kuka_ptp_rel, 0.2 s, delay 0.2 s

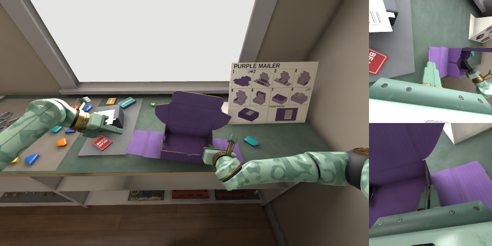R joints 69 37 -104 118 22 -90 137, 502 -117 832, 82 9 -57, -2 -98 -17, 2. L joints 40 56 -31 102 109 -79 41, 520 260 916, 30 -58 -75, -22 -81 54, 0. Torso joints 300. Base. Head 0 46. Camera 160 0 1337, 69 0 -72, 0 -100 0

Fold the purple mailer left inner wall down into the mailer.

R: PTP_REL {A1 0.01, A2 -0.03, A3 0.00, A4 -0.05, A5 0.02, A6 0.02, A7 -0.02}
R: GRIP(0.5)
L: PTP_REL {A1 -0.57, A2 -1.05, A3 -0.30, A4 -2.08, A5 -0.06, A6 0.13, A7 -2.26}
